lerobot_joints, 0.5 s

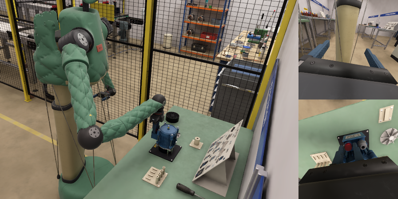R joints 34 48 -60 120 -127 94 80, 572 -204 152, -1 0 -100, 34 94 -1, 28. L joints -53 50 -14 99 122 -89 29, -27 354 -4, -38 -92 4, -92 37 -11, 110. Torso joints 910. Base. Camera 656 -1449 1036, -10 88 -47, 99 15 7
{"right_j1.pos": 34.2, "right_j2.pos": 48.4, "right_j3.pos": -59.6, "right_j4.pos": 120.2, "right_j5.pos": -126.6, "right_j6.pos": 93.9, "right_j7.pos": 80.5, "right_grip.pos": 26, "left_j1.pos": -52.7, "left_j2.pos": 50.0, "left_j3.pos": -13.9, "left_j4.pos": 98.5, "left_j5.pos": 122.0, "left_j6.pos": -88.6, "left_j7.pos": 29.0, "left_grip.pos": 100, "t1.pos": 910.3, "forward.pos": 0.0, "left.pos": 0.0, "turn_left.pos": 0.0}

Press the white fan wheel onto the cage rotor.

{"right_j1.pos": 39.1, "right_j2.pos": 48.1, "right_j3.pos": -58.4, "right_j4.pos": 123.4, "right_j5.pos": -121.5, "right_j6.pos": 99.2, "right_j7.pos": 79.5, "right_grip.pos": 29, "left_j1.pos": -52.5, "left_j2.pos": 49.9, "left_j3.pos": -14.1, "left_j4.pos": 98.3, "left_j5.pos": 121.9, "left_j6.pos": -88.7, "left_j7.pos": 28.9, "left_grip.pos": 100, "t1.pos": 911.8, "forward.pos": 0.0, "left.pos": 0.0, "turn_left.pos": 0.0}
